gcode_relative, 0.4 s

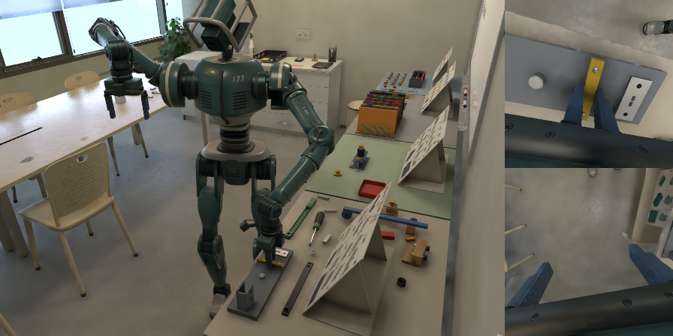R 389 -253 485, 0 0 -100, 0 100 0, 110. L 524 230 37, -1 0 -100, -97 24 1, 15. Base. Camera 1547 382 925, -87 -17 -46, -18 98 -3

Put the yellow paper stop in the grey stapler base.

T2 G91 G1 X0.0 Y-0.1 Z-1.1 A0.0 B0.0 C0.0 S8.8
